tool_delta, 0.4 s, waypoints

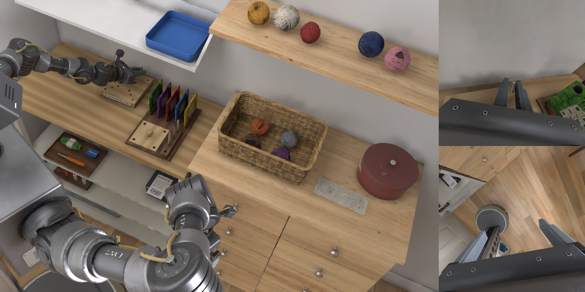R 40 1076 479, 0 100 0, 69 0 -73, 110. L -210 1326 1389, 65 44 62, 69 0 -73, 15. Base. Camera 1415, 7 79 60, 100 -9 0

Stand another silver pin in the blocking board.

R500500500 L499504465498500501509 B500500500
